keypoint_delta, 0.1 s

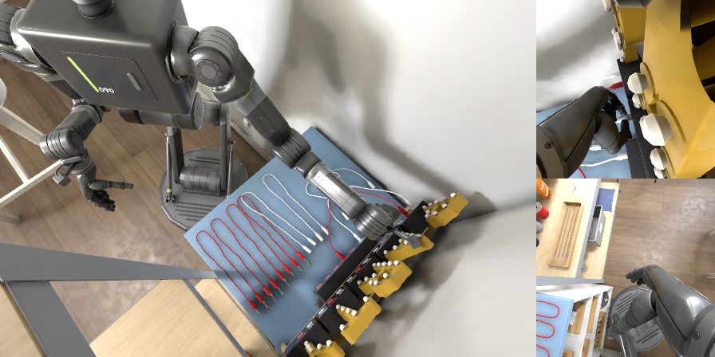R -444 819 239, 69 72 -12, -68 58 -46, 96, tips 15 -12 123, 21 106 124, 4 106 125, -13 107 122, -28 104 102. L 400 839 143, 22 93 -31, -64 -11 -76, 0, tips 15 -37 106, 18 -57 108, 6 -45 63, -10 -43 56, -22 -42 51. Base. Camera 940, 3 94 35, 100 -3 0

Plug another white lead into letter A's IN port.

R501500499500500501500500501t500500500i500500500m500500500r500500500l500500500 L500500502500500499500500499t507472477i507528475m500500500r500500499l500501500 B500500500
